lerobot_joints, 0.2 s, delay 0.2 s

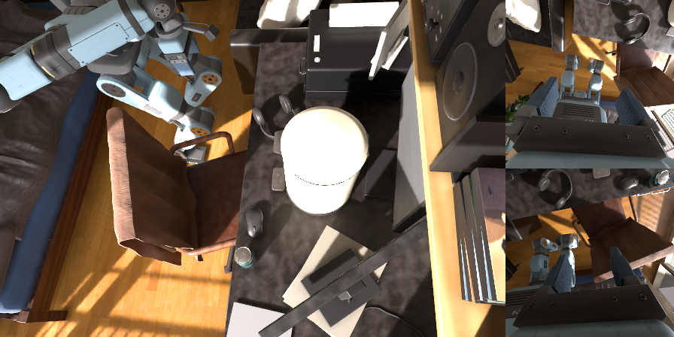R joints -3 117 22 115 -62 91 -149, 441 -465 584, 9 -3 -100, 1 -100 4, 62. L joints 126 15 -94 87 -55 97 -107, 511 0 650, 0 0 -100, 0 -100 0, 94. Torso joints 345. Camera 754 -1020 1237, -16 37 -92, 99 11 -13
{"right_j1.pos": -2.8, "right_j2.pos": 117.2, "right_j3.pos": 21.8, "right_j4.pos": 114.8, "right_j5.pos": -62.0, "right_j6.pos": 90.6, "right_j7.pos": -149.1, "right_grip.pos": 66, "left_j1.pos": 126.2, "left_j2.pos": 15.0, "left_j3.pos": -93.9, "left_j4.pos": 87.4, "left_j5.pos": -55.3, "left_j6.pos": 97.1, "left_j7.pos": -106.6, "left_grip.pos": 100, "t1.pos": 344.7}

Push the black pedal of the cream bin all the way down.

{"right_j1.pos": 3.6, "right_j2.pos": 106.2, "right_j3.pos": 12.8, "right_j4.pos": 129.8, "right_j5.pos": -85.7, "right_j6.pos": 81.4, "right_j7.pos": -141.5, "right_grip.pos": 20, "left_j1.pos": 126.2, "left_j2.pos": 15.0, "left_j3.pos": -93.9, "left_j4.pos": 87.3, "left_j5.pos": -55.3, "left_j6.pos": 97.1, "left_j7.pos": -106.6, "left_grip.pos": 100, "t1.pos": 344.7}
